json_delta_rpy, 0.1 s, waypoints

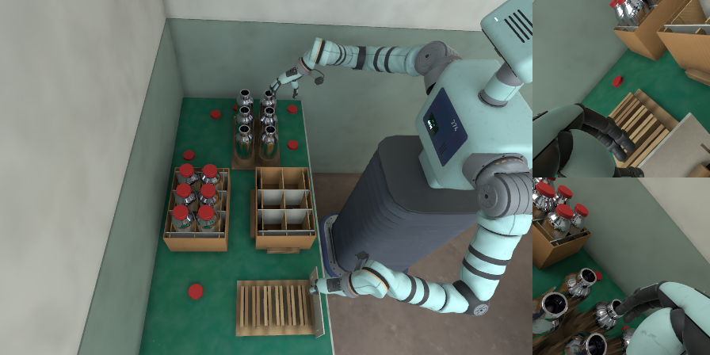R 500 -285 311, 0 0 -100, 100 -1 0, 60, tips 13 3 105, 20 75 105, 5 76 105. L 414 366 151, 0 0 -100, -100 1 0, 16, tips 13 -25 105, 20 -53 105, 6 -53 105. Base. Camera 640 567 1086, -7 -54 -84, -100 3 6

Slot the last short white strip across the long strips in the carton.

{"right": {"thumb": {"thumb_x": 0.2, "thumb_y": 0.8, "thumb_z": -0.1}, "index": {"index_x": 0.0, "index_y": -0.3, "index_z": -0.1}, "middle": {"middle_x": 0.0, "middle_y": 0.2, "middle_z": 0.0}}, "left": {"position": {"x": 1.0, "y": -1.9, "z": 0.5}, "rotation": {"roll": 0.0, "pitch": -0.1, "yaw": -0.2}, "thumb": {"thumb_x": -0.4, "thumb_y": 0.7, "thumb_z": 0.0}, "index": {"index_x": 0.0, "index_y": -0.1, "index_z": 0.0}, "middle": {"middle_x": 0.0, "middle_y": -0.1, "middle_z": 0.0}}, "base": {"forward": -0.5, "left": -0.7, "turn_left": 0.0}}
